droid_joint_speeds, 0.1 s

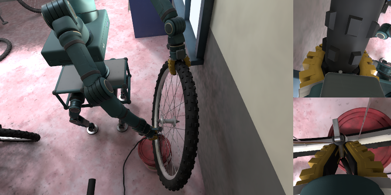R joints 68 99 16 63 -46 -2 -29, 400 -418 322, 38 12 -92, 0 -99 -13, 6. L joints -30 81 17 61 -26 35 -30, 551 -327 769, 7 -42 -91, -99 -15 -1, 35. Torso joints 20. Camera 432 -958 1388, -5 62 -78, 99 -4 -9

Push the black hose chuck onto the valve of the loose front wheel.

[0.01, 0.02, 0.03, -0.04, -0.02, 0.03, -0.01, 1.00, 0.00, 0.00, 0.00, 0.00, 0.00, 0.00, 0.00, 0.70, 0.000]
